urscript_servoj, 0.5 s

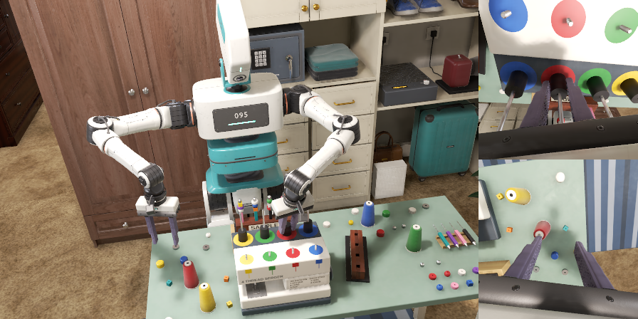R joints 113 56 -119 101 -79 79 -124, 465 -314 232, 1 0 -100, -27 -96 0, 61. L joints 93 20 -98 70 -67 93 -117, 475 96 217, -33 -9 -94, 25 -97 0, 30. Torso joints 396. Base. Camera 1663 -105 1270, -84 5 -54, 11 99 -9
servoj([1.9774, 0.9779, -2.0759, 1.7575, -1.3846, 1.3715, -2.1653]) # right
rq_move(133) # right
servoj([1.6174, 0.3546, -1.7166, 1.2152, -1.1763, 1.6192, -2.0442]) # left
rq_move(195) # left
set_torso([0.396])
set_base([0.000, 0.000, 0.0000])

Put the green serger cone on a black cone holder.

servoj([1.6279, 0.3560, -1.7109, 1.2175, -1.1704, 1.6306, -2.0398]) # left
rq_move(171) # left
